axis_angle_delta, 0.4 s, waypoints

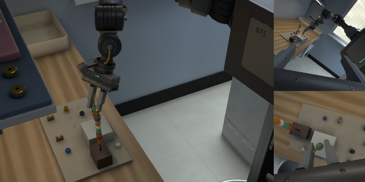R 537 -318 152, 41 16 -90, 39 -92 1, 24. L 352 246 335, 12 -99 -12, -93 -15 34, 110. Camera 915 523 972, -41 -65 -64, -84 54 0

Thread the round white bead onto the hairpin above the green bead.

right position: -2.3 -0.3 0.5; rotation: -0.01 0.01 -1.00 5.9
left position: 0.0 0.0 0.0; rotation: -0.08 -0.01 1.00 0.1
